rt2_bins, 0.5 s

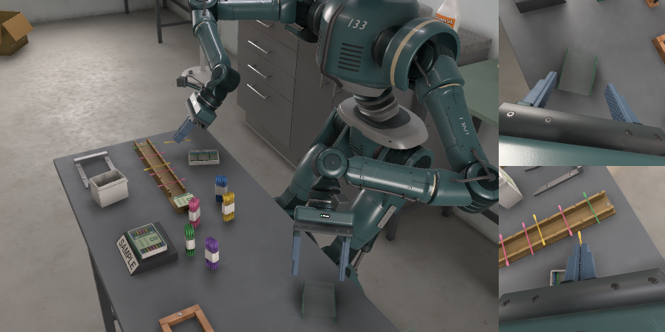R 510 -152 51, 62 -15 -77, -23 -97 0, 0. L 468 432 50, 40 50 -77, 81 -59 3, 78. Base. Camera 920 930 734, -42 -71 -56, -87 49 3

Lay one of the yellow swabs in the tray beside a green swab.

0 90 166 120 128 128 99 255 128 128 128 128 128 128 75 128 128 128
